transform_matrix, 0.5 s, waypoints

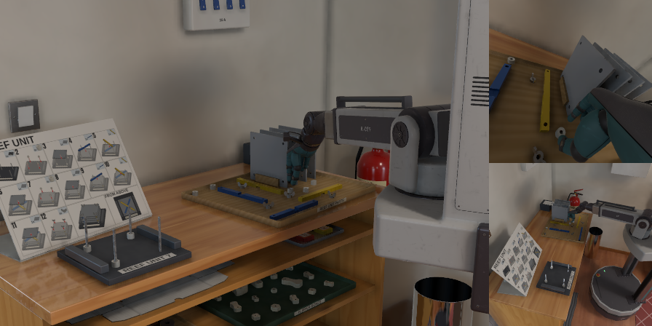R 547 -396 51, 12 10 -99, 64 -77 -1, 12, tips 15 26 122, 15 69 123, 6 36 87, -8 32 78, -18 32 70. Base. Camera -214 1448 627, 43 -86 -25, -90 -45 -1
matrix: 0.761 0.639 0.115 0.547 0.630 -0.769 0.103 -0.396 0.154 -0.005 -0.988 0.051; gripper: 0.012; thumb: 0.015 0.026 0.122; index: 0.015 0.069 0.123; middle: 0.006 0.036 0.087; ring: -0.008 0.032 0.078; little: -0.018 0.032 0.070
base: 0.000 0.000 0.000

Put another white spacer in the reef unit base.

matrix: 0.754 0.645 0.120 0.548 0.638 -0.764 0.097 -0.397 0.154 0.004 -0.988 0.024; index: 0.015 0.070 0.123; ring: -0.008 0.031 0.077
